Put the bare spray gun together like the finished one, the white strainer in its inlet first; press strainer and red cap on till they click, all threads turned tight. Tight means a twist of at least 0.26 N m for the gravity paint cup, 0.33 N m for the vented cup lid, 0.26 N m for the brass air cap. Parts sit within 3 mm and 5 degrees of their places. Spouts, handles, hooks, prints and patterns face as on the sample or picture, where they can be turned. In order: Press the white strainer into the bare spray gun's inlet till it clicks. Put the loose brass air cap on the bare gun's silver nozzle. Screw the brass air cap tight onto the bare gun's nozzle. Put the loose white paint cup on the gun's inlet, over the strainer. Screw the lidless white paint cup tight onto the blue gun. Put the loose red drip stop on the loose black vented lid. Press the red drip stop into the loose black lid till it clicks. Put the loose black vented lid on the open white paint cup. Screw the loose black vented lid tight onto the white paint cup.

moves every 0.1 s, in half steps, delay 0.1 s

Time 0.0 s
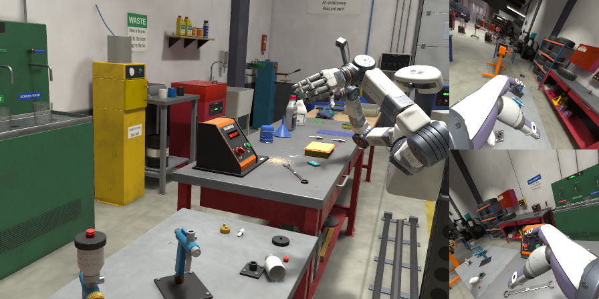C514 R606553710464543417408469524096t515488623i521606624m504606625r487607622l472604602e685603785 L557529566413547515524513596096t515512623i521394624m504394625r487393622l472396602e641556525

hold
R500496500 L500496500
R500482500e500482500 L500482500e500482500
R500466500e500464500 L500466500e500466500
R500450500e498452501 L500450500e503450501
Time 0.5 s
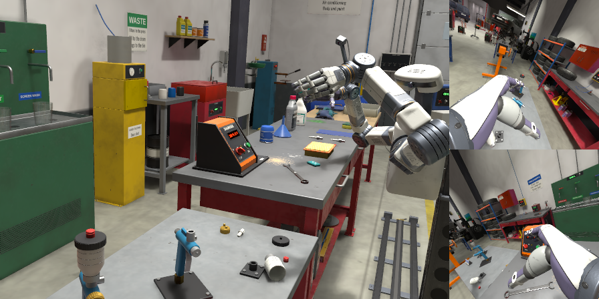C514 R606551710464543417408469524096t515488623i521606624m504606625r487607622l472604602e684602785 L557526566413547515524513596096t515512623i521394624m504394625r487393622l472396602e642554525

R502446499e494450500 L500446500e503446503
R500452500e497454499 L500452500e503452501
R498456501e500456500 L500456500e500456500
R500458500e500456500 L500458500e499458498
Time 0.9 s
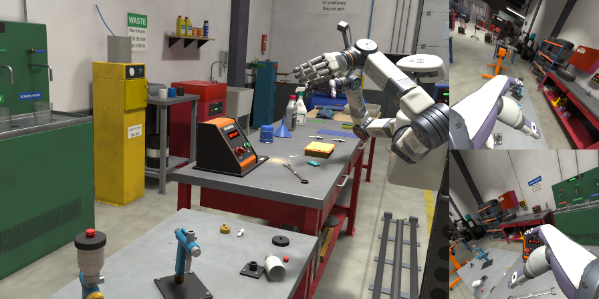C514 R606541710464543417408469524096t515488623i521606624m504606625r487607622l472604602e684592785 L557516566413547515524513596096t515512623i521394624m504394625r487393622l472396602e642544525

R500456500e500458500 L500456500e500458500
R500464500e504464500 L500464500e497466499
R500480500e509474501 L500478500e494478496
R500494500 L500494500
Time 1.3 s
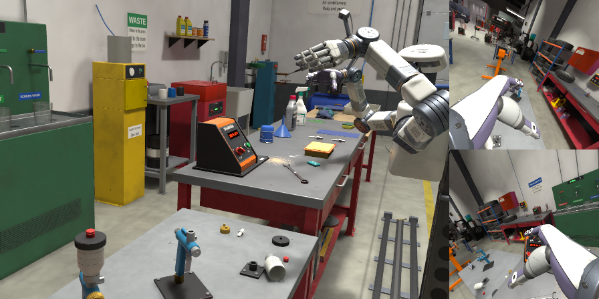C514 R606532710464543417408469524096t515488623i521606624m504606625r487607622l472604602e685582785 L557507566413547515524513596096t515512623i521394624m504394625r487393622l472396602e642535525

hold
hold
hold
hold
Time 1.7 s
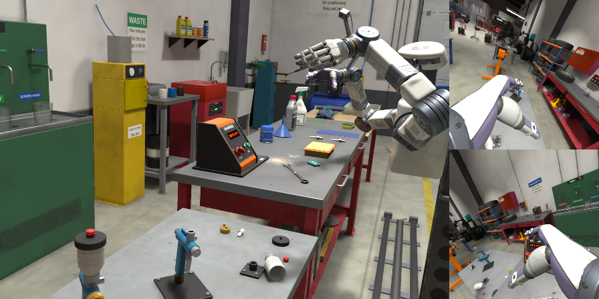C514 R606532710464543417408469524096t515488623i521606624m504606625r487607622l472604602e685582785 L557507566413547515524513596096t515512623i521394624m504394625r487393622l472396602e641535525

B500501500
B500507498
B500518495
B499532492
B498543490
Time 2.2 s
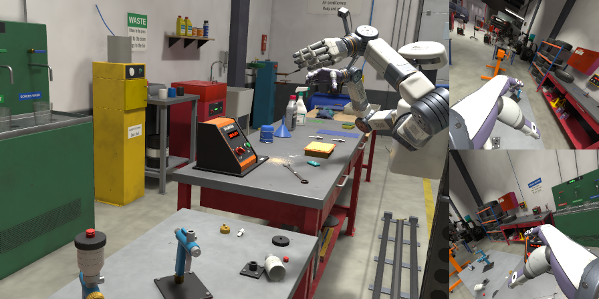C514 R605532708463542417408469525096t515488623i521606624m504606625r487607622l472604602e684582782 L554507564413547516525514596096t515512623i521394624m504394625r487393622l472396602e639535522

B498553488
B498559486
B497563485
B496564485
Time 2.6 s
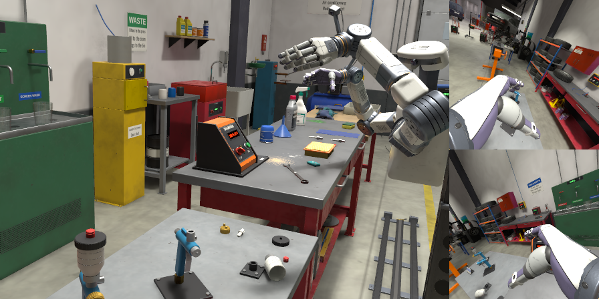C514 R598532689460543419409469528096t515488623i521606624m504606625r487607622l472604602e681582763 L542507547414547519528513595096t515512623i521394624m504394625r487393622l472396602e627535505

B495564485
B495559486
B495553487
B495545489
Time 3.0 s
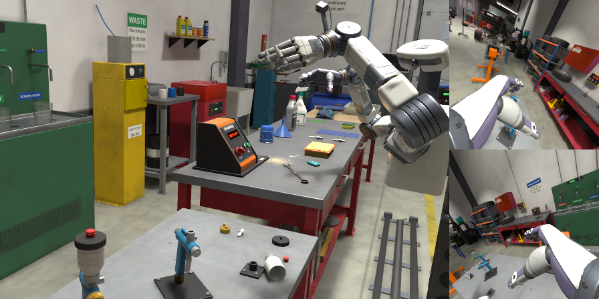C514 R590532665456543421411469532096t515488623i521606624m504606625r487607622l472604602e676582733 L527508526415547523533513594096t515512623i521394624m504394625r487393622l472396602e608535478

B496534491
B497523494
B498510497
hold
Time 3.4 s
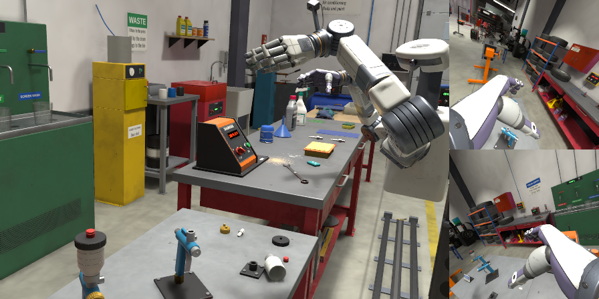C514 R587532657455543422411469534096t515488623i521606624m504606625r487607622l472604602e674582723 L521508519416547525535513593096t515512623i521394624m504394625r487393622l472396602e601535469

hold
hold
hold
hold
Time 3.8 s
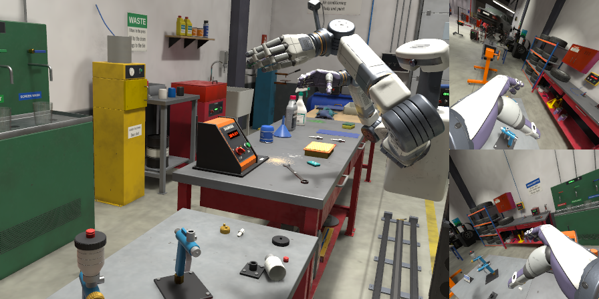C514 R588532659455543422411469534096t515488623i521606624m504606625r487607622l472604602e675582723 L522507521415547525535513593096t515512623i521394624m504394625r487393622l472396602e602535470

hold
hold
hold
hold
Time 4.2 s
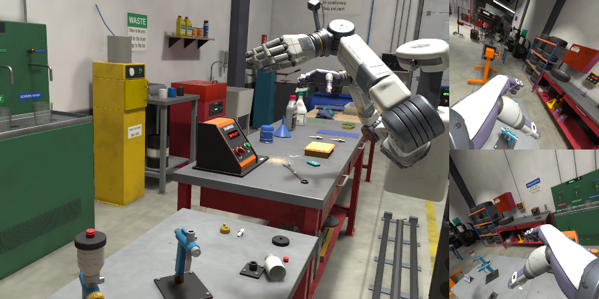C514 R588532658455543422411469534096t515488623i521606624m504606625r487607622l472604602e674582723 L522507520415547525535513593096t515512623i521394624m504394625r487393622l472396602e602535470

hold
hold
Li499500500m500513500r500505501
Li496500500m500539491r500528499l501515506
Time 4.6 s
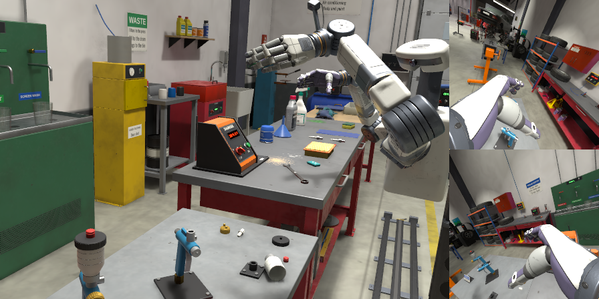C514 R588532658455543422411469534096t515488623i521606624m504606625r487607622l472604602e674582723 L522507520415547525535513593096t515512623i521394624m504394625r487393622l472396602e602535470

Li495500500m501556468r501560478l505546502
Li495500500m502546454r502559452l507563478
Lm502523460r504534447l506547454
Lm501506479r502508466l504519457
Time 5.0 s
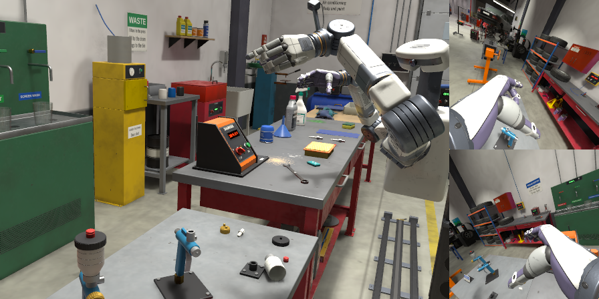C514 R588532658455543422411469534096t515488623i521606624m504606625r487607622l472604602e674582723 L522507520415547525535513593073t515512623i516395624m505454587r490458588l477454594e602535470

Li500499500l500500479
Ll500498494
Lm500500499l501500498
L500508504497502499500t500491502i500509502l501500498
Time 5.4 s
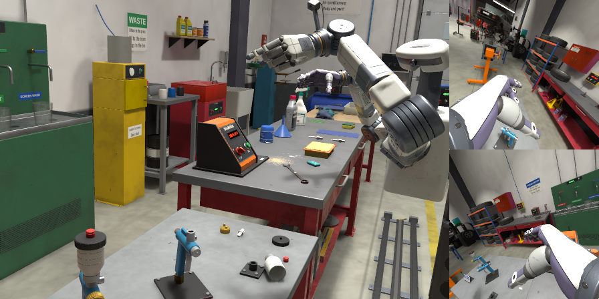C514 R588532658455543422411469534096t515488623i521606624m504606625r487607622l472604602e674582723 L522507520415547525535513593072t515512623i515395624m506456575r490460566l478461561e602535470

L496526517492506497500t500488501i500512501
L490550530486510492500t500488501i500512501
L484574541480514488500t500489500i500507499
L479590545478518487500t500489500i500509499
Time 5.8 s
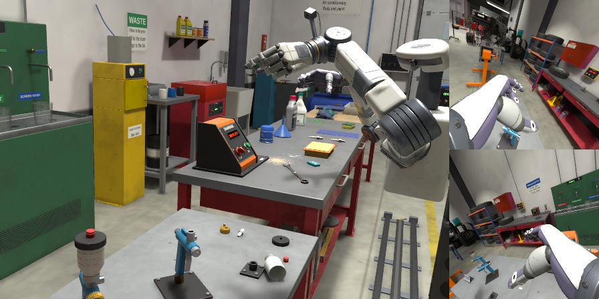C514 R588532658455543422411469534096t515488623i521606624m504606625r487607622l472604602e674582723 L521514524418552526540518590052t515500625i515409626m506456574r490460566l479461560e600537470

L478600543475522486500t500489500i500510500
L478600543475524484500t500489500i500512500e468552501
L480598544475524484500t500490500i500512500e475540503
L483594545475524484500t500491500i500512500
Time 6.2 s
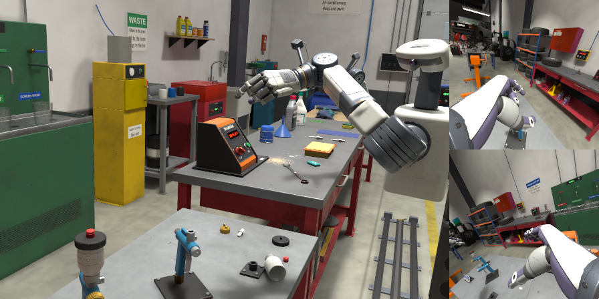C514 R587532658455543422411469534096t515488623i521606624m504606625r487607622l472604602e674582723 L516538534430566527557529576031t515485625i515423626m506456574r490460566l479461560e593548470

L486592546476526483500t500491500i500505500
L484594547476526481500t500492500i500505500
L486590546478526483500t501493499i501510498m500500499r500500499l500500499e476528509
L488590547478526483500t500499500i500503500m500500501r500499500e484504508
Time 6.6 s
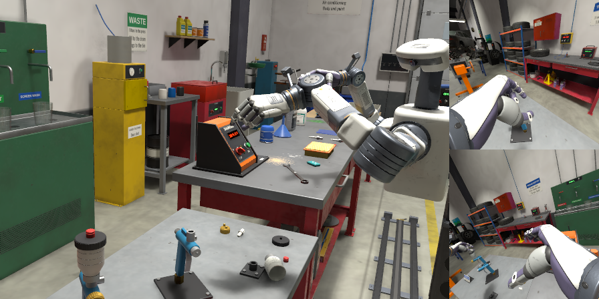C514 R588532658455543422411469534096t515488623i521606624m504606625r487607622l472604602e675582723 L514555543442577526572533561018t515476625i515430626m506456574r490460566l479461560e589552471

L492584550479526485500t501490497i501510497m500500499r500500499e493464509
L495584553481528484500t499501500i499497501m500500501r500500501e493442516
L496582555481528484500l500500501
L496584557481530484500
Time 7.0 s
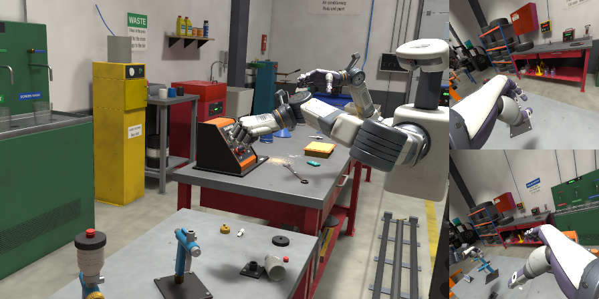C514 R588532658455543422411469534096t515488623i521606624m504606625r487607622l472604602e675582723 L513575554458588523587531539013t515473624i516434625m506457574r490460566l479461559e586544475

L497584559483530483500
L500584560483530485500
L502582561483530485500r500500499
L504584565483532485500
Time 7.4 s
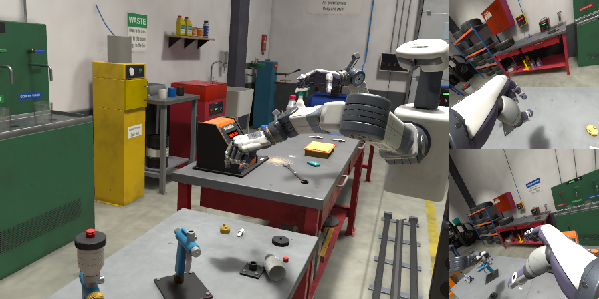C514 R588532658455543422411469534096t515488623i521606624m504606625r487607622l472604602e675582723 L514593567473594519596524515016t515475624i515432626m506456575r490460567l479461560e578532485

L504584567486532486500
L509584567486532486500
L511584567487532488500
L511584568487534488500
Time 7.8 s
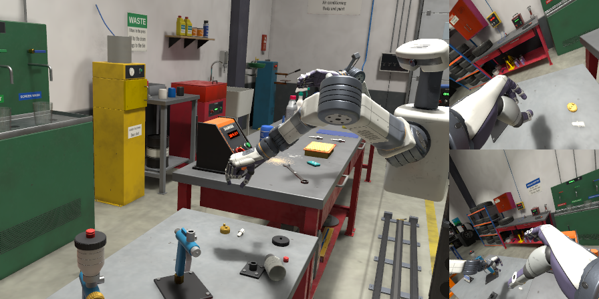C514 R588532658455543422411469534096t515488623i521606624m504606625r487607622l472604602e675582723 L516609578485598514598516493016t515475624i515432626m506456575r490460566l479461560e570528497

L515588571488534490500
L516586569488532492500
L519590566490532491500
L517590562491530493500
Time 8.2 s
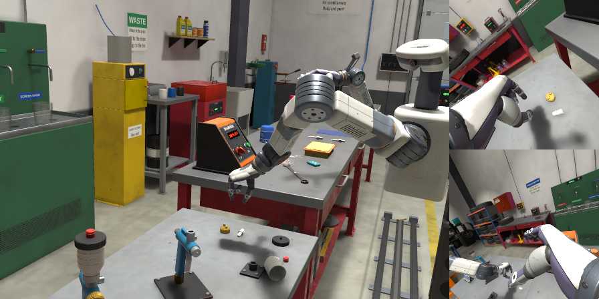C514 R588532658455543422411469534096t515488623i521606624m504606625r487607622l472604602e675582723 L520627592494600507595507469016t515475624i515432626m506456575r490460566l479461560e559529515

L516592552492530495500
L514590542492526497500e469546565
L509576524495520498500e479532557
L504552511497514499500e490510551
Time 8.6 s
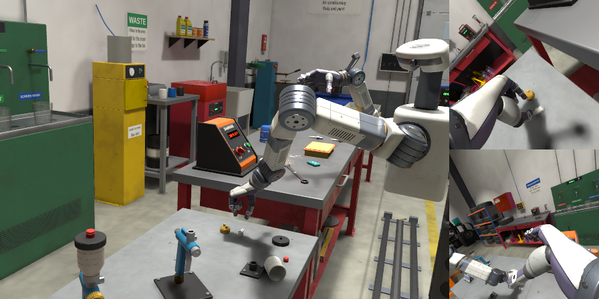C514 R587532658455543422411469534096t515488623i521606624m504606625r487607622l472604602e674582723 L523647603500600501586501450016t515475624i515432626m506456575r490460566l479461560e550539533

L501526502e496500534
L500510500e499498515
Le500502504
hold
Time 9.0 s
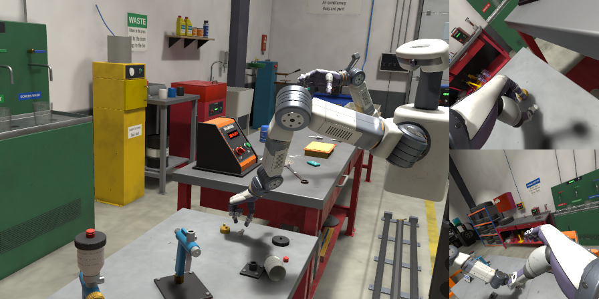C514 R588532658455543422411469534096t515488623i521606624m504606625r487607622l472604602e674582723 L523651603500600500585500447016t515475624i515432626m506456575r490460566l479461560e550539538

hold
hold
L503510497499494498500e500496517
Le500496522
L501506497500496500500
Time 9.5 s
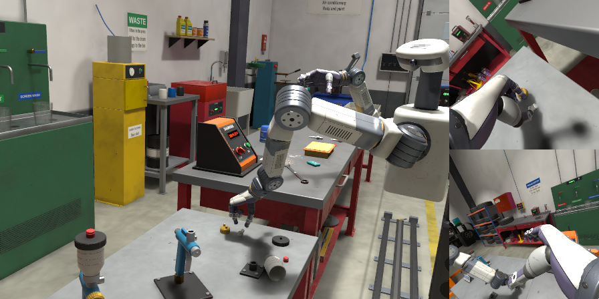C514 R588532658455543422411469534096t515488623i521606624m504606625r487607622l472604602e674582723 L524652603500600500586500449016t515475624i515432626m506456575r490460566l479461560e550538540

hold
hold
hold
hold
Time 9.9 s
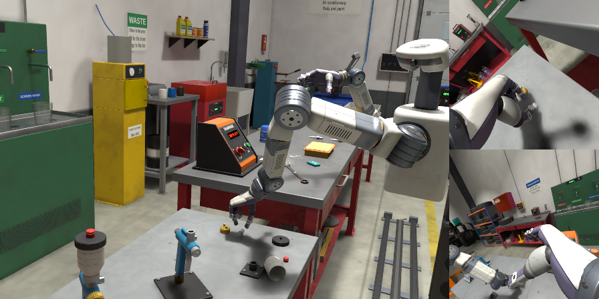C514 R588532658455543422411469534096t515488623i521606624m504606625r487607622l472604602e675582723 L524653602500600500587500450016t515475624i515432626m506456575r490460566l479461560e550539540

R500502500
R500508500e500510500 L500498500e503498501
R500518500e500520500 Le506498500
R500528500e500528500 Le509502496
R500534500e500532500 Le510504494
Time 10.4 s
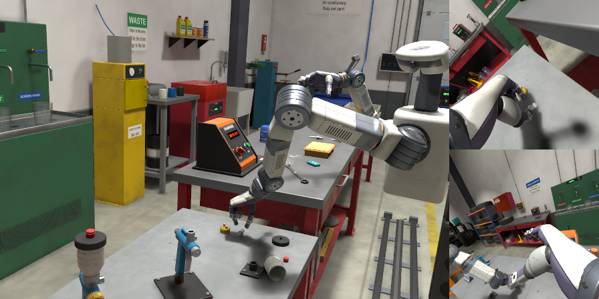C514 R588535658455543422411469534096t515488623i521606624m504606625r487607622l472604602e675584723 L524653602500600500587500450016t515475624i515432626m506456575r490460566l479461560e550538540

R500536500e500536500 Le512506493
R500536500e498538501 Le514506492
R500534500e498534501 Le512506493
R500528500e498528501 L500500500e510506494
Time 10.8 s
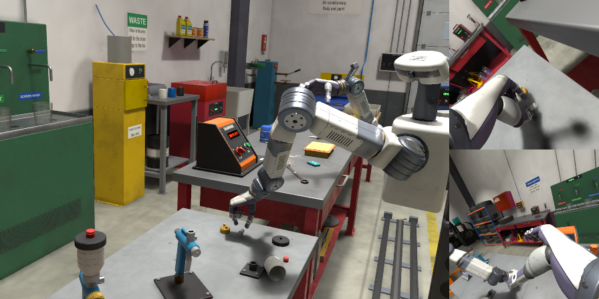C514 R588542658455543422411469534096t515488623i521606624m504606625r487607622l472604602e675591723 L524652602500600500587500450016t515475624i515432626m506456575r490460566l479461560e552540538

R500520500e500520500 Le507506497
R500512500e500512500 L500502500
hold
hold
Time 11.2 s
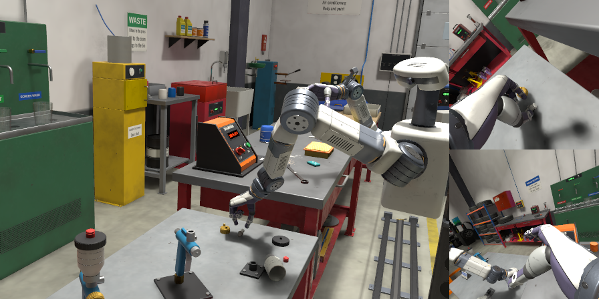C514 R588546658455543422411469534096t515488623i521606624m504606625r487607622l472604602e674596723 L524652602500600500587500450016t515475624i515432626m506456575r490460566l479461560e554541537

L500502500
L504510500502500499500
L506520498e489528483
L504526499502498499500e487536477
L500526500e488536485
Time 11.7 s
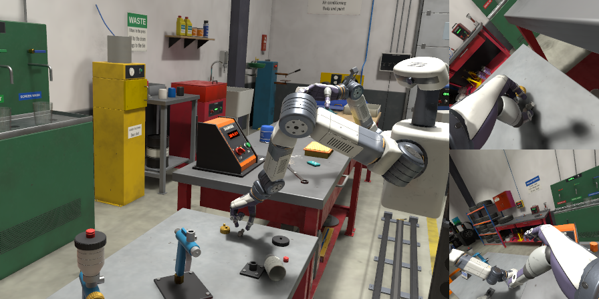C514 R588546658455543422411469534096t515488623i521606624m504606625r487607622l472604602e675596723 L525656602501600501587500450016t515475624i515432626m506456575r490460566l479461560e552545535

L500522500e491530487
L500514500e493524488
L500506500
L500502500
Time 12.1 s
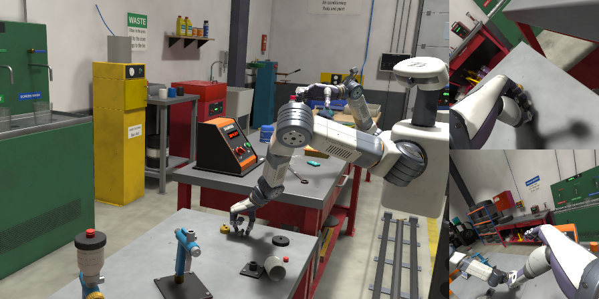C514 R588546658455543422411469534096t515488623i521606624m504606625r487607622l472604602e675596723 L524659602501600501587500451016t515475624i515432626m506456575r490460566l479461560e551550533

hold
Lt500495500i500506500
hold
Li500506500
Lt500496500i500507500
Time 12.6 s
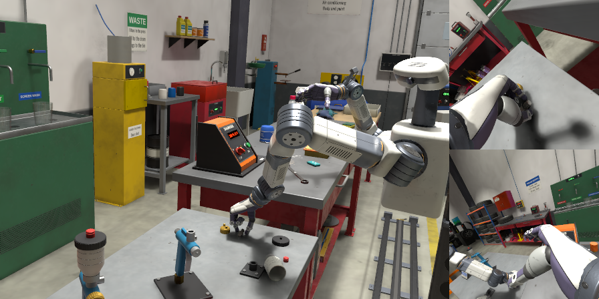C514 R588546658455543422411469534096t515488623i521606624m504606625r487607622l472604602e675596723 L524659602501600501587500451011t515472624i515436626m506456575r490460566l479461560e551550533

Lt500496500i501506500
Li501507499
Lt500496500i501506500
Lt501495499i501507498m500500499l500500499
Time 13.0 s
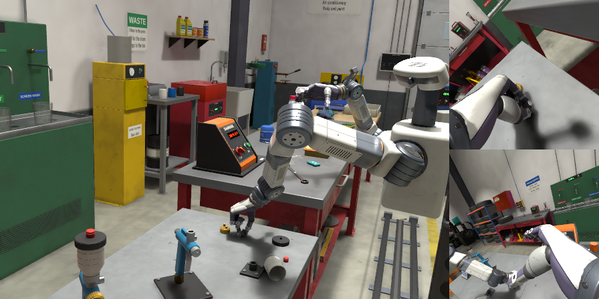C514 R588546658455543422411469534096t515488623i521606624m504606625r487607622l472604602e675596723 L524659602501600501587500451004t515468624i516443626m506456575r490460566l479461560e551550533

Lt501488496i502513495m500500497r500500497l500500497
Lt502483494i503518491l501500497
Li503516492m500500497r500500497
Lt502479494i503518493m500500497r500500497l501499498
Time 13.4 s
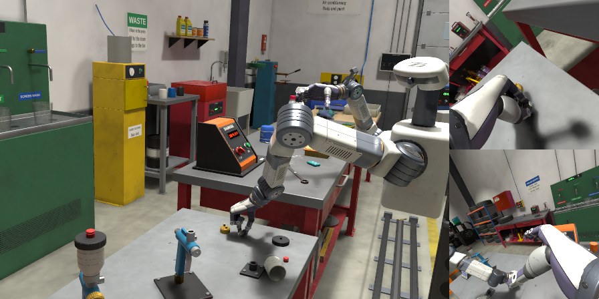C514 R588546658455543422411469534096t515488623i521606624m504606625r487607622l472604602e675596723 L524659602501600501587500451002t515468624i516445625m506456572r490460563l479461557e551550533

Lm500500497l501500498
Lt502480494m500500497r500500497l500500498
Lt502482494i504520492m500500497r500500497l500500498
hold
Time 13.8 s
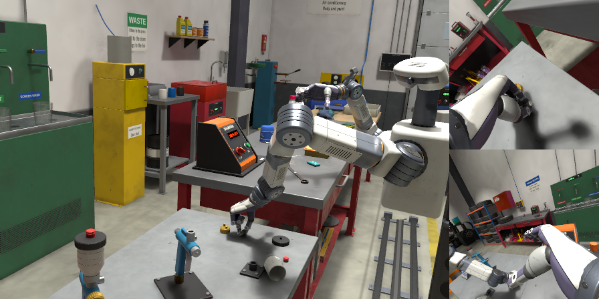C514 R588546658455543422411469534096t515488623i521606624m504606625r487607622l472604602e675596723 L525659602501600501587500451001t515466625i516444626m506456568r491460560l479460555e551550533

L499490498502500499500t502481493m500500497r500499497l500499498
L500470494503496501500
L500454477507488502500i504521491m500500497l500499498
L501452448512478504500m500499498r499499499
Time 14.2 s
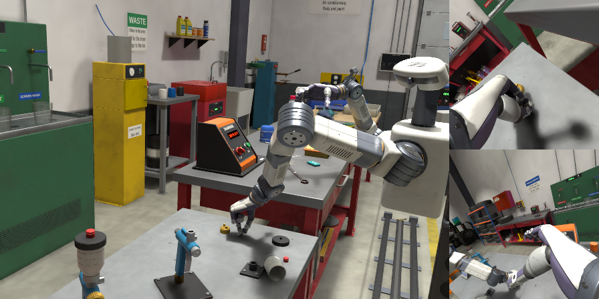C514 R587546658455543422411469534096t515488623i521606624m504606625r487607622l472604602e675596723 L524656602500600502587501451001t515466625i516444626m506456565r491459557l479459553e552549531

L500458427518470508500
L497464420521466509500
L496468422521466509500i504520492m500500499r500498499l500499499
L495470427519466510500
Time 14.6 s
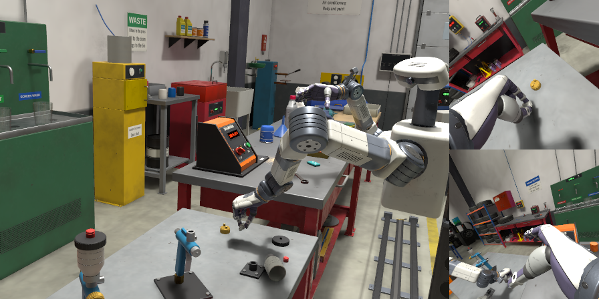C514 R588546658455543422411469534096t515488623i521606624m504606625r487607622l472604602e675596723 L524646588493599515596511473002t515467625i516445626m506455563r490459556l478459552e560552505

L494470429519466510500
L492472430517466511500
L492474430517466511500
L492474435518466512500
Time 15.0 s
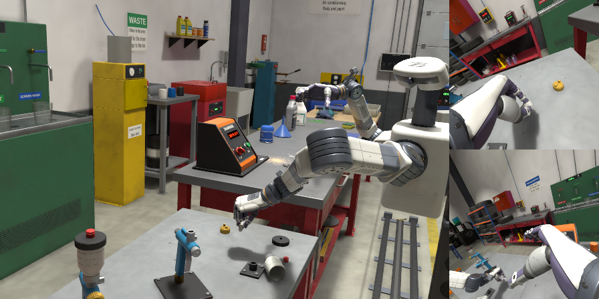C514 R588546658455543422411469534096t515488623i521606624m504606625r487607622l472604602e675596723 L522640573481595525598520498002t515467625i516445626m506455563r490457556l478458551e570561487

L491474437518466512500
L490474440518466512500
L490474440518468512500
L490474440518466514500
